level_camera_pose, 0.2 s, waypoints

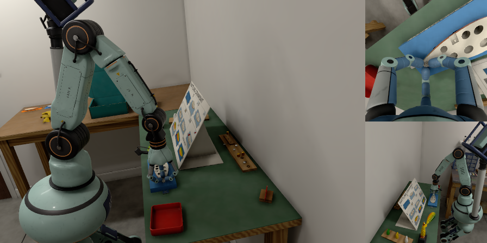R -134 597 839, 0 100 0, 76 0 65, 12, tips 0 -14 132, 12 7 132, -13 6 133. Base. Camera 625, -4 40 92, 99 10 0
R467649460500600500576500565012t500500500i500500500m500500500 B500500500

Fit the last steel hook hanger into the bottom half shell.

R467646460500600500576500565046t500482500i516509500m485509500 B499500500
